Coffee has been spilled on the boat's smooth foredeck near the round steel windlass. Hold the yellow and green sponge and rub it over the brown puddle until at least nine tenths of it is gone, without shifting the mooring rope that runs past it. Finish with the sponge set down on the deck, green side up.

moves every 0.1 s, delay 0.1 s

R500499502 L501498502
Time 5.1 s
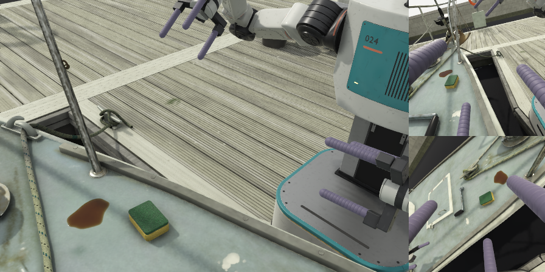C535 R485585480453553429417501556116e539613602 L560608390432510573573498569116e687549355

R497500494500501499500
R496502485500504497500
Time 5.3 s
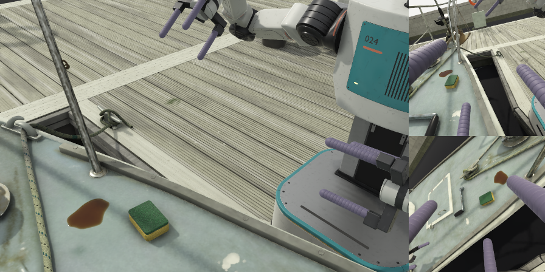C535 R484586478453553430417501556116e538612601 L559608390432510573573498569116e687549355

R495507476500506495500 L501498503
R493513468501508494500
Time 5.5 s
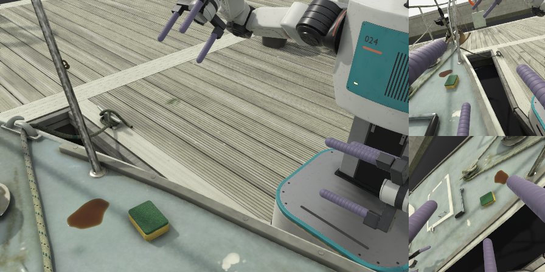C535 R483587473452555432420504560116e533607600 L559608390432510573573498569116e688549355

R492520464501509492500
R492527461501510492500
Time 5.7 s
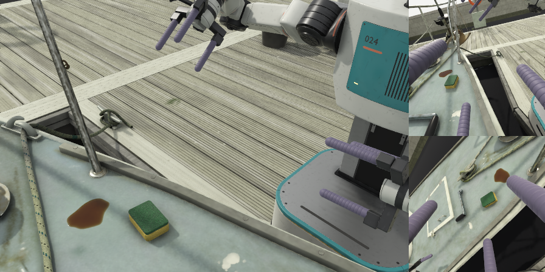C535 R482590467451558435423507564116e529603598 L559608390432510573573498569116e688549355

R492532461501511492500
R493534462500511491500
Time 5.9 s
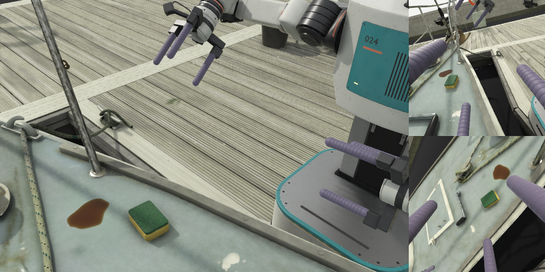C535 R480597458450562439429511570116e522594594 L559608390432510573573498569116e688549355

R494536464500511491500
R494538466501511491500
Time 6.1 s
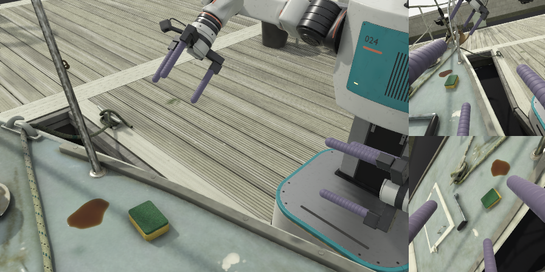C535 R478605449449565444436516575116e515584587 L559608390432510572573498569116e688549355

R494539468501510492500
R494540468501510492500
